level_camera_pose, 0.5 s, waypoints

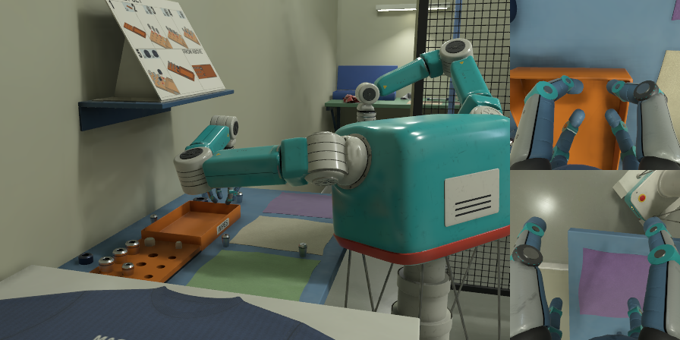R 357 346 1699, 0 100 0, -84 0 -54, 126, tips 0 -73 123, 72 0 123, 0 72 123, -72 0 123. L -96 424 1521, -3 100 5, 89 0 46, 40, tips 0 27 123, 27 0 123, 0 -27 123, -27 0 123. Base. Camera 488, 0 22 98, 100 1 0
R589587675500600500416500446126t500500500i500500500m500500500r500500500 L476606630497600505589500546040t500500500i500500500m500500500r500500500 B500500500

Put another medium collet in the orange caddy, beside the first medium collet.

L486608670498600507589499546040i499500500m500501500
